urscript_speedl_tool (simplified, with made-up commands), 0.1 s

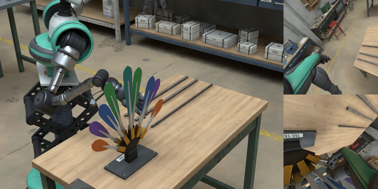R -30 845 1395, 64 23 -73, 47 64 61, 7, tips 15 34 124, 23 56 125, 7 56 125, -9 41 58, -21 38 54. L 37 664 2137, 0 100 0, -96 0 -29, 96, tips 15 12 123, 21 -106 124, 4 -106 125, -13 -107 122, -28 -104 102. Base. Camera 1015, -2 48 88, 100 4 0

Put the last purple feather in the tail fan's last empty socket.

right: speedl(in_tool([0.058, 0.000, 0.013, 0.00, 0.00, 0.00]), a=5)
right: rq_move(255)
right: set_thumb([0.000, 0.000, 0.000])
right: set_index([0.000, 0.000, 0.000])
right: set_middle([0.000, 0.000, 0.000])
right: set_ring([0.000, 0.000, 0.000])
right: set_little([0.000, 0.000, 0.000])
left: speedl(in_tool([0.000, 0.000, 0.000, 0.00, 0.00, 0.00]), a=5)
left: rq_move(0)
left: set_thumb([0.000, 0.000, 0.000])
left: set_index([0.000, 0.000, 0.000])
left: set_middle([0.000, 0.000, 0.000])
left: set_ring([0.000, 0.000, 0.000])
left: set_little([0.000, 0.000, 0.000])
set_base([0.000, 0.000, 0.00])
